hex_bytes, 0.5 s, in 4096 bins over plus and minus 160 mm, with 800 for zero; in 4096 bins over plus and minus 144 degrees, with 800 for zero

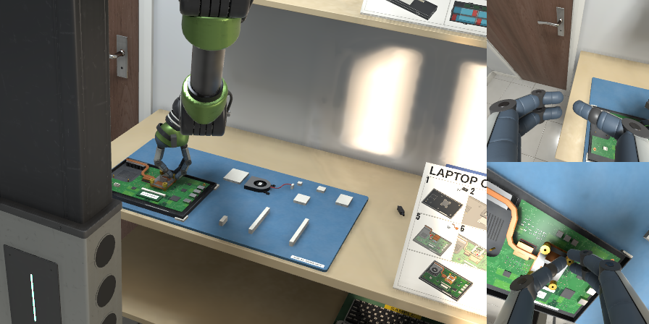R -125 956 1695, 6 100 1, 97 -6 21, 2, tips 0 -10 145, 12 8 146, -12 9 146. L -411 707 1785, 16 68 71, 97 2 -24, 12, tips 0 15 129, 12 -14 130, -12 -14 131. Base. Camera 1854, 3 47 88, 100 -7 0

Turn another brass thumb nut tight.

8168198017FE7D3B3AFFF8008008008008008008007EB7F7800800800800800800E68800800800800800800800800800800800800
